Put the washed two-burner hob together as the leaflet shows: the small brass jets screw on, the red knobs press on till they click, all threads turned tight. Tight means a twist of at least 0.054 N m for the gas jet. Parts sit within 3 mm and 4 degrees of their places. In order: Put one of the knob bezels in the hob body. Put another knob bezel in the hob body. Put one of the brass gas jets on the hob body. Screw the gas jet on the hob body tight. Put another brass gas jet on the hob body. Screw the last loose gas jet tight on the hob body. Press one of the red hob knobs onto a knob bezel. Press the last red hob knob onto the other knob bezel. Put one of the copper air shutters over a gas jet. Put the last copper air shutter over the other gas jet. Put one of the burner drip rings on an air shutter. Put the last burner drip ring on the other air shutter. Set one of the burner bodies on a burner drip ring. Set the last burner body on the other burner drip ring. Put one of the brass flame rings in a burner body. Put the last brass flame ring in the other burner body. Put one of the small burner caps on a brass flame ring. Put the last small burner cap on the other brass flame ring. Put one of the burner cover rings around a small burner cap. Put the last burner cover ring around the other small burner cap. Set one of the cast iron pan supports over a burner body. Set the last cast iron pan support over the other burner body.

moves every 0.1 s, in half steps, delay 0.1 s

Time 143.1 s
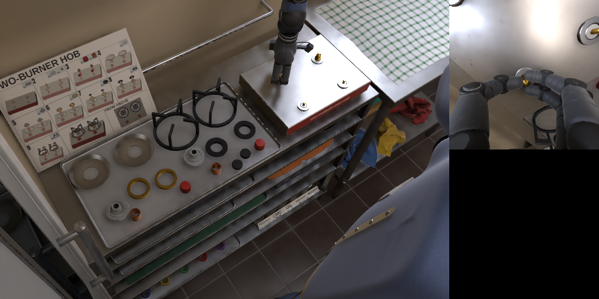C558 R558786505500600499487499401002t500486658i515510660m485511660e659662501

R501496496500594500500t500505497m500495497e506512501
R501498496500598500500t500506497i500497498m500494497
R501496494500596500500t500507497m500493497
R499496496500596500500t500507497i500498499e500510502
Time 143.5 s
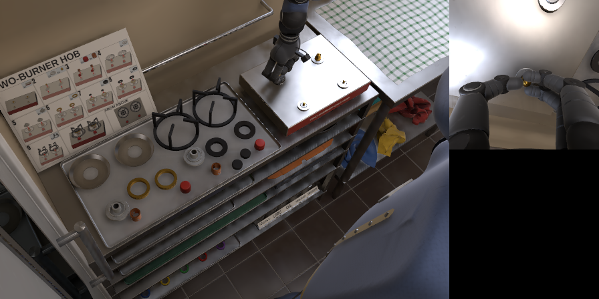C558 R559786505500600499424499435000t500487657i515506657m485511659e660665501

R499500494500596500500i500498500m500493497
R497498495500598500500t500507497
R497500497500596500500e500512500
R497500495500594500500
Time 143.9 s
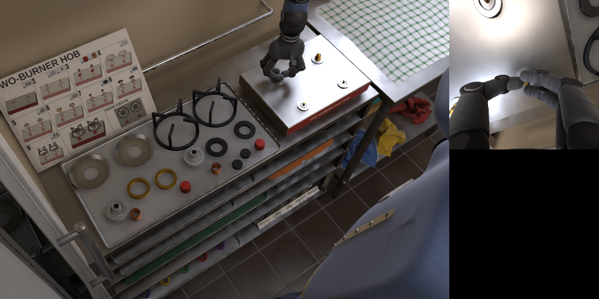C558 R559786504500600500400500498000t500488658i515502655m485510659e661667500

R495502495500582500500
R495502497500562500500
R496502499500536500500i500502503m500498500
R496502499
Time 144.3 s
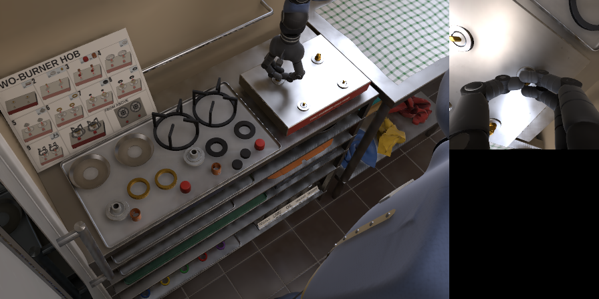C558 R559786504499600500413500549000t500489658i515501654m485506657e662668500

Rt500507497m500497500
Rt500508496i500502502
Rm500497499
Rt500505497i500505503m500499500
Rt500498499i500512504m500507501
Rt500492500i500518505m500513502
Rt500490501i500519506m500515503
